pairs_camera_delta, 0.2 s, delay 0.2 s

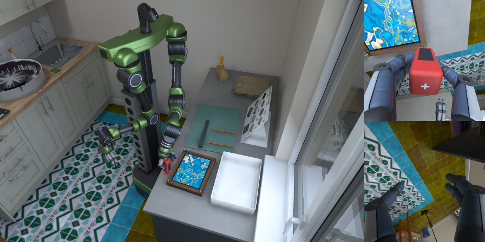R -479 281 1750, 21 89 41, 74 13 -66, 84, tips 0 -51 146, 12 50 147, -12 50 147. L -91 257 1557, 3 74 67, -61 55 -57, 35, tips 0 27 145, 12 -26 146, -12 -26 146. Base. Camera 1443, -3 -74 -67

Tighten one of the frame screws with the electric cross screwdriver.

R: position x=+0 y=+0 z=+0 rotation rx=-0.1 ry=+0.0 rz=+0.0 grip=+1 thumb thumb_x=+0 thumb_y=+0 thumb_z=+0 index index_x=+0 index_y=+0 index_z=+0 middle middle_x=+0 middle_y=+0 middle_z=+0 | L: position x=+1 y=+4 z=+7 rotation rx=+0.4 ry=+0.1 rz=-0.1 grip=-15 thumb thumb_x=+0 thumb_y=-29 thumb_z=-11 index index_x=+0 index_y=+26 index_z=-10 middle middle_x=+0 middle_y=+26 middle_z=-9 | base forward=+0 left=+0 turn_left=+0.0
